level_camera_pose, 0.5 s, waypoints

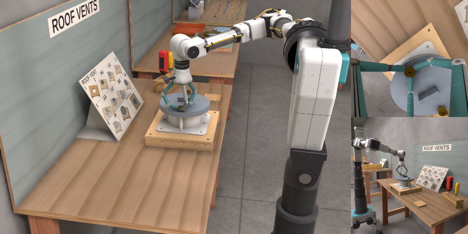R 26 721 1519, 0 100 0, -23 0 97, 20, tips 0 -16 165, 16 7 165, -12 10 165. Base. Camera 850, 0 43 90, 100 0 0
R506680630500600500477500597020t500500500i500500500m500500500 B500500500

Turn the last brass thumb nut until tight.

R506680630500600500506501600017t500525483i465487476m527477477
